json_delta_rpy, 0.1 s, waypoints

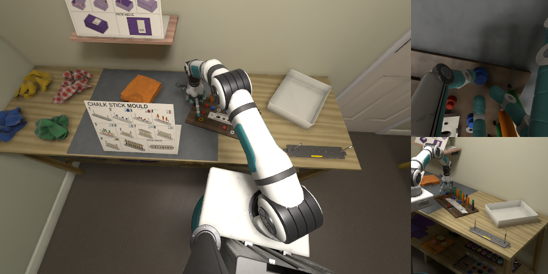R 635 395 55, 0 0 -100, 64 -77 0, 29, tips 0 -22 147, 112 -36 130, 13 18 146, -13 18 146, -112 -37 129. Base. Head 12 64. Camera 4 202 894, 43 9 -90, 21 -98 0

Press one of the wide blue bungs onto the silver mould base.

{"arm": {"position": {"x": -0.6, "y": 0.8, "z": -0.7}, "rotation": {"roll": 0.1, "pitch": -0.1, "yaw": 0.1}, "thumb": {"thumb_x": 0.0, "thumb_y": 0.1, "thumb_z": 0.0}, "index": {"index_x": 1.5, "index_y": -1.1, "index_z": -1.8}, "middle": {"middle_x": 0.2, "middle_y": 0.6, "middle_z": -0.1}, "ring": {"ring_x": -0.2, "ring_y": 0.0, "ring_z": -0.1}, "little": {"little_x": 0.3, "little_y": -0.2, "little_z": 0.5}}, "base": {"forward": 0.3, "left": 0.3, "turn_left": 0.0}, "head": {"pan": -0.9, "tilt": -0.3}}
